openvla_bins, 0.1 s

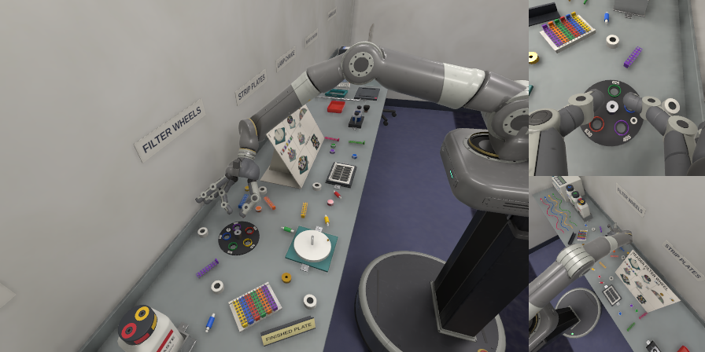R -97 112 870, -19 97 -13, -96 -16 25, 23, tips 0 -28 174, 30 121 160, 0 18 175, -30 121 160. Camera 744, -9 -78 -62

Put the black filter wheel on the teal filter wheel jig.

128 140 134 130 127 128 60 128 128 128 128 128 127 128 128 128 128 128 127
